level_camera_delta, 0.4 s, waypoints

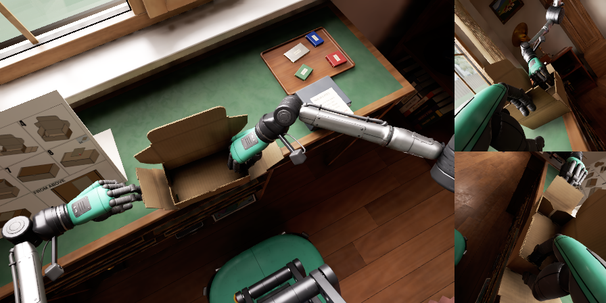R 22 671 214, 2 100 -10, -95 -1 -32, 0, tips 17 45 121, 22 56 122, 8 57 119, -9 35 73, -28 58 109. L -267 621 111, 50 82 28, -71 57 -41, 42, tips 15 -18 124, 24 -75 125, 7 -75 125, -10 -40 66, -22 -39 59. Base. Camera 1476, -4 93 36, 100 5 0

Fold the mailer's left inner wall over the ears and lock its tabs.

R503510501497500498501t505531480i499486493m497485492r499503505l500498501 L540490520500503500501t500500500i500500500m500500500r500500499l500500500 B500500500
